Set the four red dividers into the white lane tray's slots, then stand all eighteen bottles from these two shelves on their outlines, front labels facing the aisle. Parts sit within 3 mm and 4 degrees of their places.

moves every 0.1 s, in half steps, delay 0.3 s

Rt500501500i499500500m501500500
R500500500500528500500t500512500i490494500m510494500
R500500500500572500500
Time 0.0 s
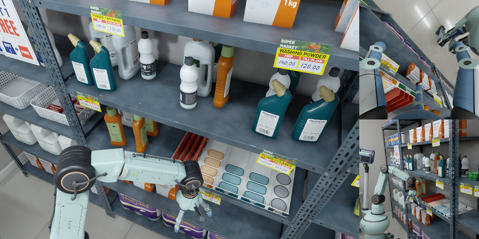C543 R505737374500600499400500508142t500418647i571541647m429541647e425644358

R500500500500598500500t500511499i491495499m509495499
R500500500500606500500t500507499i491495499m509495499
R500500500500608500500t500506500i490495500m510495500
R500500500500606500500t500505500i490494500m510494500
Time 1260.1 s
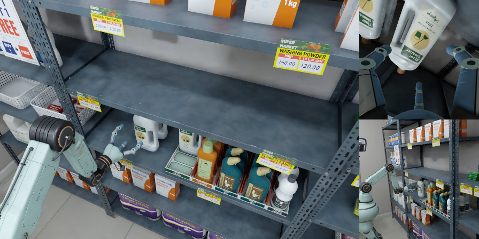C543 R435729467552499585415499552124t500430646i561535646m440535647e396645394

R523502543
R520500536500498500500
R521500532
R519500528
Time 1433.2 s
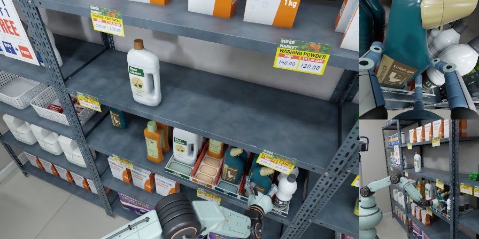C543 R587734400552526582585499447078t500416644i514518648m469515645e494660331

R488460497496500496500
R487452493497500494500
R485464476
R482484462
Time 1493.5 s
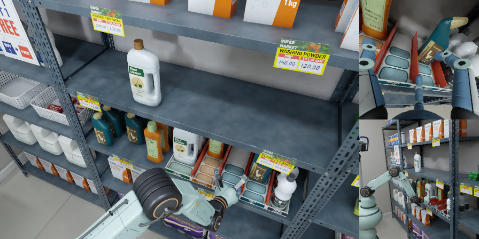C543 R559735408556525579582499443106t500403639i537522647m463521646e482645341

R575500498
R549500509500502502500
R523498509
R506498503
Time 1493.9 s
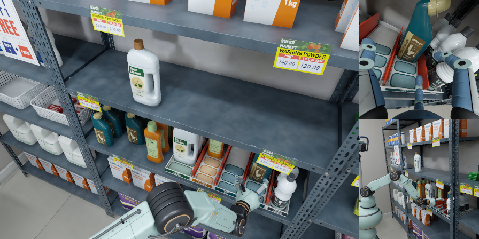C543 R580735404556525579581499442106t500403639i537522647m463521646e489653335

hold
hold
R500500502t500505503i499499500m502499500
Rt500494496
hold
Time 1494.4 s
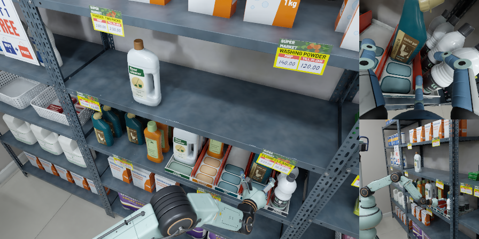C543 R584735405557526578581500441106t500403639i537522647m463521646e491657335

Ri499499500
hold
hold
hold
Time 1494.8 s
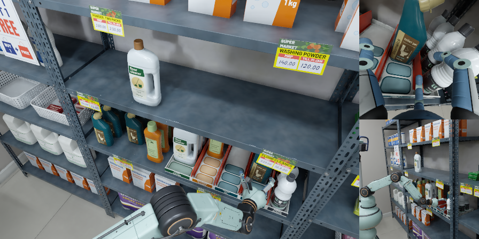C543 R584735405557526578581499441107t500399636i536521647m464521646e491657335

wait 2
R510500517
R520500534
R525502545
R529502549
R529502547
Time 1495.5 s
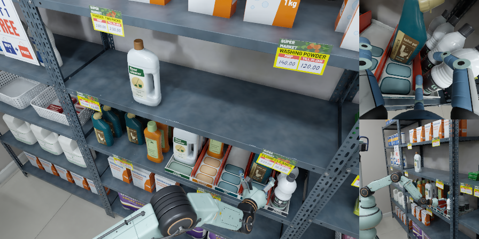C543 R585735406557526578581499441108t500397635i536521647m464520646e492658336

R527500543
R524500537
R523502531
R520504522
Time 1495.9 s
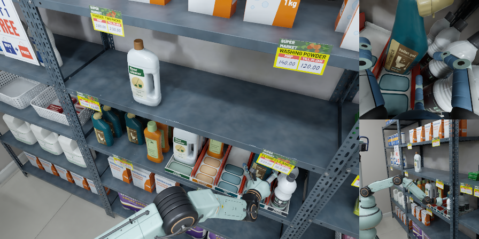C543 R592735417557526578581499441108t500397635i536521647m464520646e493667340

R517504514
R509504507
hold
R500500500
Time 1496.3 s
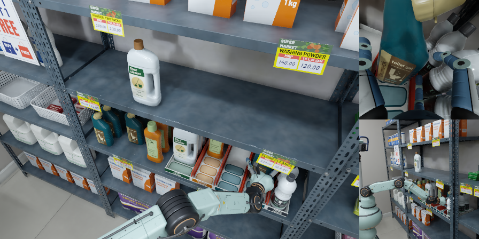C543 R596735423557526578581499441108t500397635i536521647m464520646e494675343

hold
Ri492495500m509495500
Ri488493501m511494501
Ri488493500m511494501
Ri488493499m512493500
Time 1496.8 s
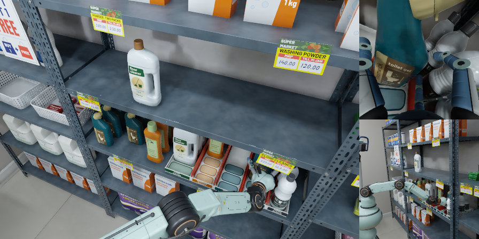C543 R598736424557526578581499441107t500397635i536521647m464520646e494677343

hold
hold
hold
Ri499499500m503498499
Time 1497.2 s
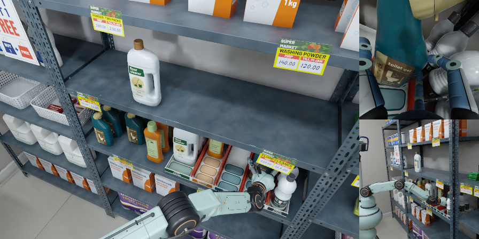C543 R598736424557526578581499441087t500397635i522513647m478513647e494677343

Rt500499500m503498499
Rm504498499
Rt500501500m503498498
Rt500502501
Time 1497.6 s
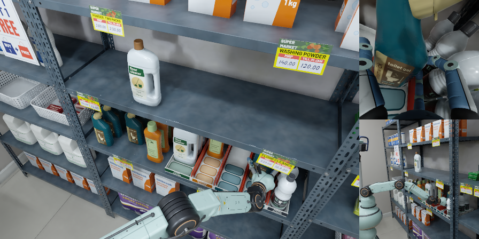C543 R598736424557526578581499441081t500397635i519511646m482511647e494677343

Rm500498499
Rt500499500m499498500
Rt500499499m497498501
Rm496499501
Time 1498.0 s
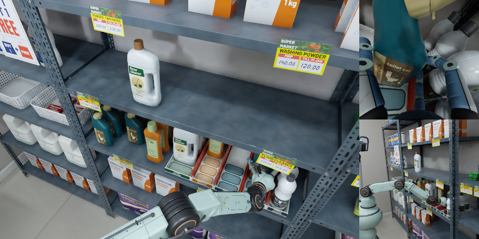C543 R598736424557526578581499441079t500398636i518510646m484510646e494677343

R500500502t500501500m496499501
Rt500499500m496499501
Rm497500501
Rm499499501
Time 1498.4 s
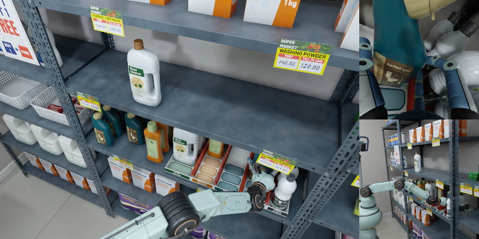C543 R598736424557526578581499441081t500397635i518510646m482510647e494677343

Rt500502501m501499500
Rt500521511m499501499
Rt500517509m503499499
Rt500521508m504499498
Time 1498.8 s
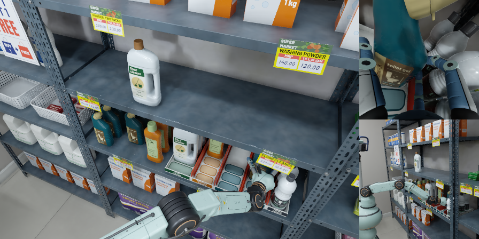C543 R598736424557526578581499441083t500396635i518510646m480511648e494677343

Rt500524507m506494497
Rt500528507i499495499m508490496
R502500498t500535507i498490499m508485495
Rt500538506i497485497m509478493
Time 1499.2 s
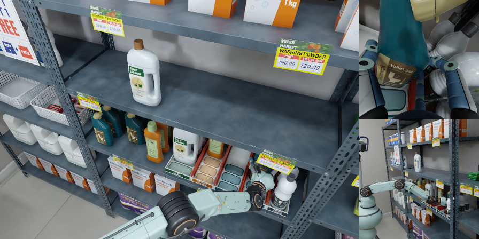C543 R598736425557526578581499441076t500410642i519514647m480515647e494677343

Rt500533506i496479495m510476491
hold
hold
hold
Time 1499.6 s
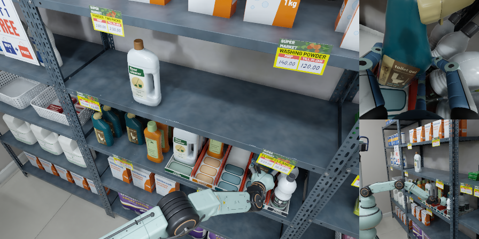C543 R598736425557526578581500441073t500420644i520518648m481519648e494677343

hold
R500494500
R500488500
R500488500
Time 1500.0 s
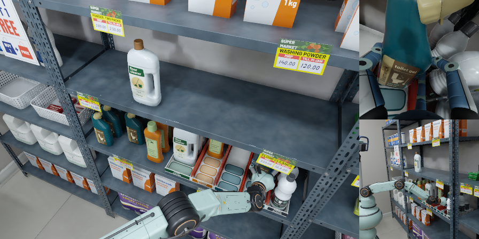C543 R598736424557526578581499441073t500419644i520518648m481519648e494677343

R500490500t500507504i498487496m501484496
Rt500510506i497482494m503480494
Rt500513508i496480494m506479493
R498496500t500515508i495480492m510477491
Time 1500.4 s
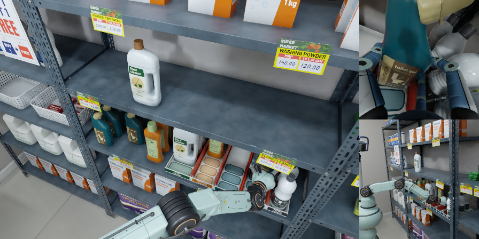C543 R598735424557526578581499441073t500419644i519518648m481519648e494676343

Rt500525509i495480492m511477490
R498496498502498502500t500538509i494479492m510477490
hold
hold
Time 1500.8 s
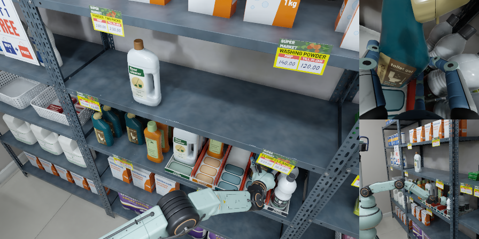C543 R598734425557526578581499441076t500408642i517513646m480513647e494676343

Ri502495501m504494499
Ri502491500m506490498
Ri503486500m508484497
Ri499481497m510476494
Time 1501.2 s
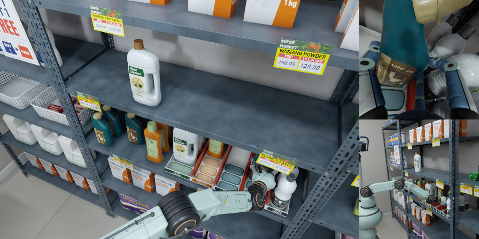C543 R598734424556526578581499442074t500413643i517514646m480515647e494676343

Ri495479494
Rm508476493
hold
hold
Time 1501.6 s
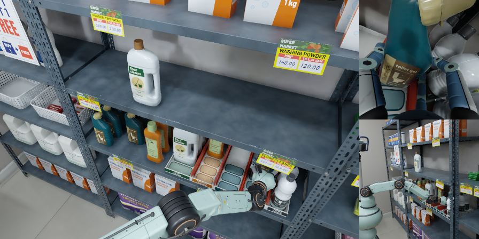C543 R598734424556526578581499442074t500420646i519520649m481521649e494676343

R496494496502500500500
R495492491
R494488485502500500500
R492484481504500500500
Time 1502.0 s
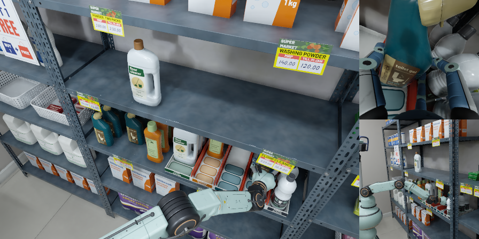C543 R598734424556526578581499442074t500420646i518520649m480521649e494676343

R489480473
R486478464
R482472460
R480472462502500500500
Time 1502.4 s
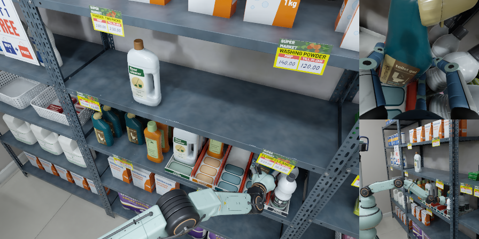C543 R597732422556525579581500442074t500420646i518520649m480521649e494672341

R480474460
R480478458
R475486453
R469496448500498502500
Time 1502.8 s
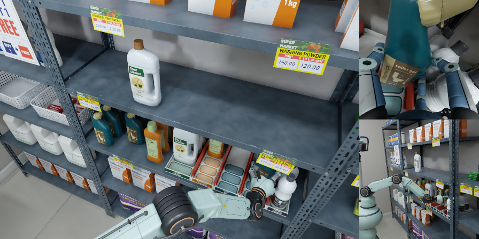C543 R592727413557524579581500442074t500420646i518520648m480521649e492662338

R466502442500496502500
R464504442500494500500
R462506444
R455506449502496500500
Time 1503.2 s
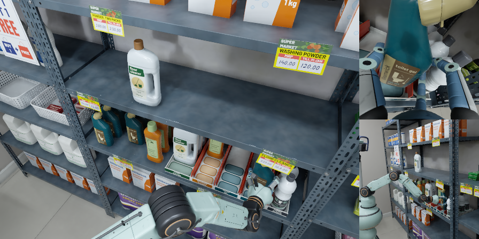C543 R586725402556524579582501442074t500420646i518520648m480521649e490653333

R447502466502496502500
R437502485500496502500
R425500504
R415500521
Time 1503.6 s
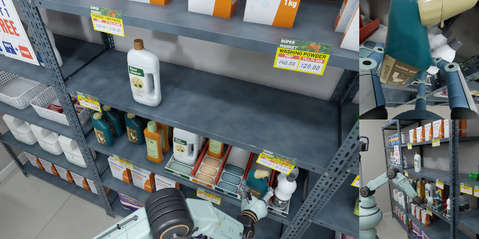C543 R577727390553524581583501445074t500420646i518520648m480521649e489647327

R408500532502496500500
R405502538
R407500542500498502500
R407498544
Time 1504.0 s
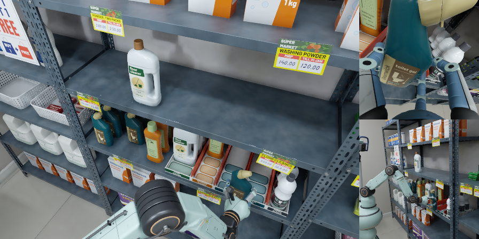C543 R560727392552524582584500446074t500420646i518520648m480521649e484640328

R411498543
R413500541502498500500
R413500541
R413500541
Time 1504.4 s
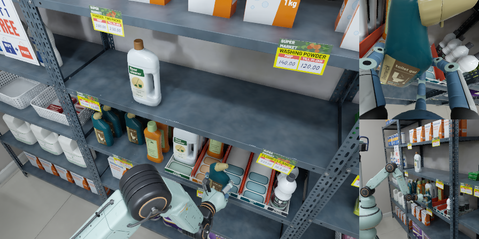C543 R539727402551524582585501447074t500420646i518520648m480521649e475634335

R415498539500498502500
R419498539
R419498539
R419500537502498500500
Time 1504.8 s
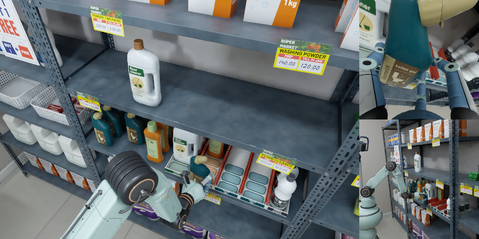C543 R520728411551524583585501448074t500420646i518520648m480521649e467631344

R422498536
R422498536500498500500
R424498536
R426500536502498502500
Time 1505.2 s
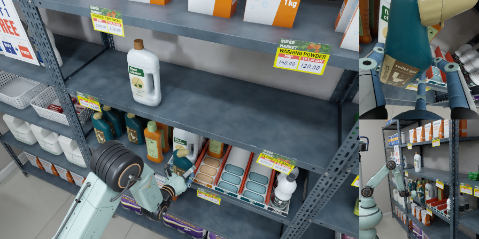C543 R502728420550524583586501449074t500420646i518520648m480521649e457629351

R426500536502498502500
R428500534
R430498535500498500500
R430500537
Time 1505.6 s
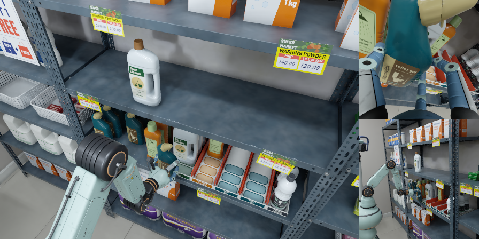C543 R486728428549524584586501449074t500420646i518520648m480521649e446629358

R423502544
R416502549502498500500
R414502555
R417504559
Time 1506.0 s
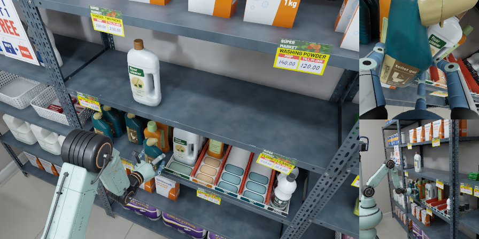C543 R470729436548524584587501450074t500420646i518520648m480521649e435629363

R425504564500498502500
R434502571
R439502578
R443502580
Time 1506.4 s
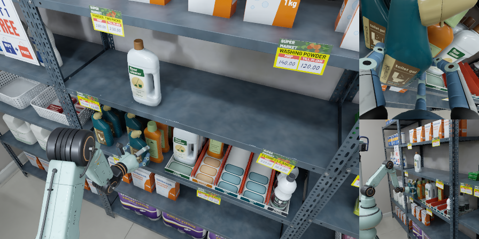C543 R452730449548524585587501450074t500420646i518520648m480521649e422632369

R454506569
R468508549
R485514525
R495518508
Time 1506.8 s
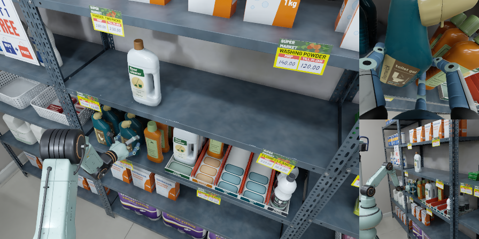C543 R439731467548524585587501451074t500420646i518520648m480520650e413638374

R500522500502498500500
R500520500
R502512498
hold
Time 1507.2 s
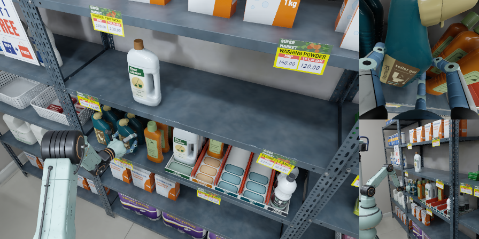C543 R436735472547524585587501451074t500420646i518520648m480520649e410643378

hold
hold
hold
hold
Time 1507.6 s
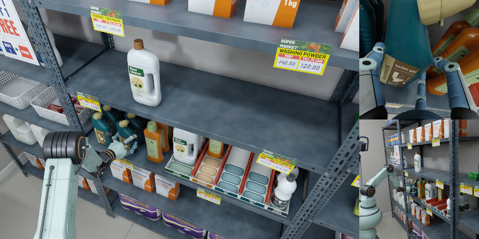C543 R436737472547523585587501451074t500419646i519519649m481520649e411645379

hold
Rt500490497i514508500m487508500
Rt500492497i513505499m488504499
Rt500491497i513503499m488502499
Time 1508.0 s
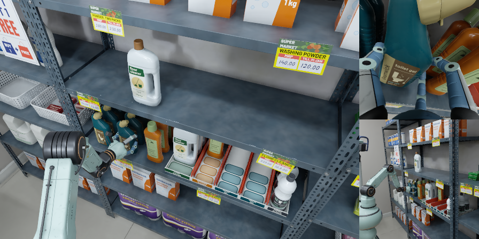C543 R436737472547523585587502451074t500419646i519519649m481520649e411645379

R500502500t500491496i514505499m487503499
Ri509503499m491502499
Rt500494497i505501499m494500499
Rt500498499i501498500m498498499
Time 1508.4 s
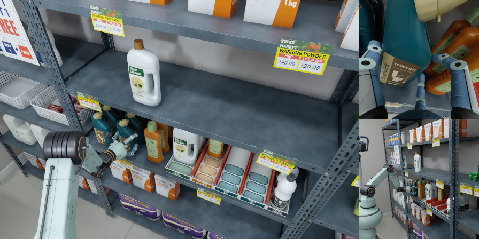C543 R436737472547523585587502451095t500410643i532523648m470523648e411646379

Ri500498500
Rt500501501
Rt500501501m500499500
Rt500502501
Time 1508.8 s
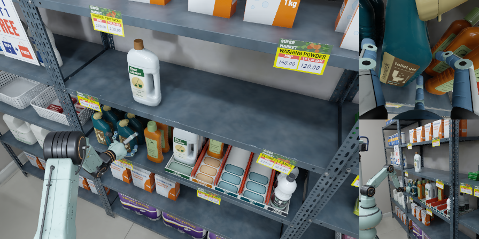C543 R436737472547523585587502451108t500403640i538524647m463523647e411646379

hold
R498500498
R494500481
R486498460
R474498441
R464500426
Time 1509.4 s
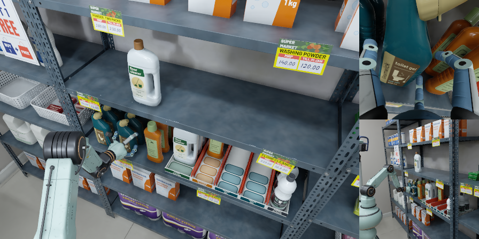C543 R435737471547523585587502452106t500405641i538523647m463522647e411646379

R459500419
R459500415
R459500415
R461500415
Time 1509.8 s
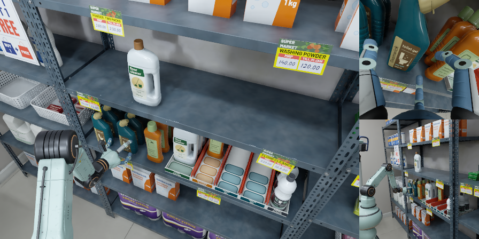C543 R429737457546524585588502452106t500405641i538523647m463522647e407642376

R465502418
R468500428
R474500445
R484500464
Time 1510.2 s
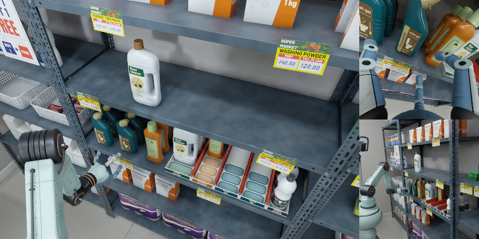C543 R421737440546524585588502452106t500405641i538523647m463522647e399638372

R492502483
hold
R500500500
hold
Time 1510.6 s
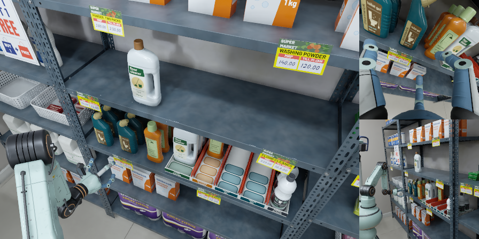C543 R415738427547524585588502452106t500405641i538523647m463522647e392637370

B500499500
B501496500
B504492500
B507486500
B509480500
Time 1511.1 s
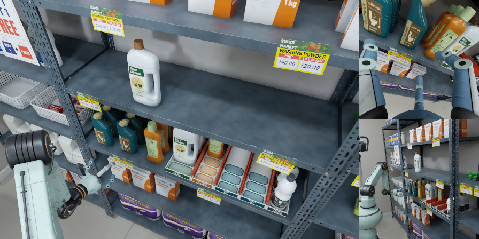C543 R415738427547524585587502451106t500405641i538523647m463522647e392637370

B511475500
B513471501
B515468501
B516466500
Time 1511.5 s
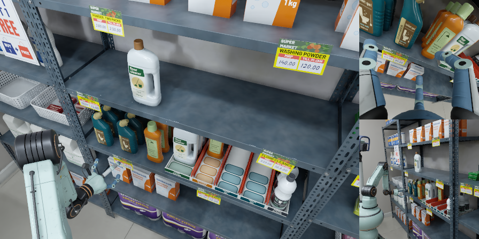C543 R421738427547524585587502451106t500405641i538523647m463522647e398637370

B516466500
B516466501
B515467501
B514468500
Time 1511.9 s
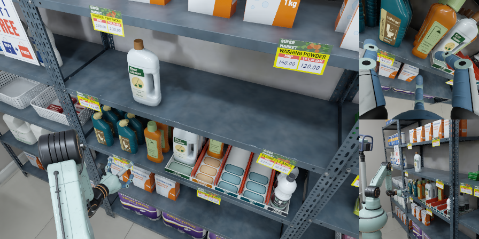C543 R436738427547524585587502452106t500405641i538523647m463522647e413637370

B513471500
B512474500
B510479500
B507485500
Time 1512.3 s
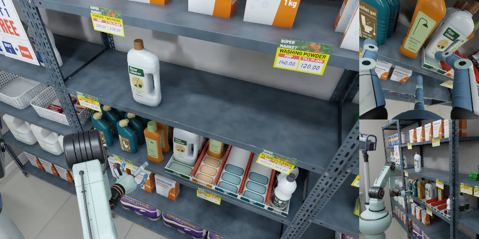C543 R454738427546524585588502452106t500405641i538523647m463522647e429637370

B504491501
hold
hold
hold
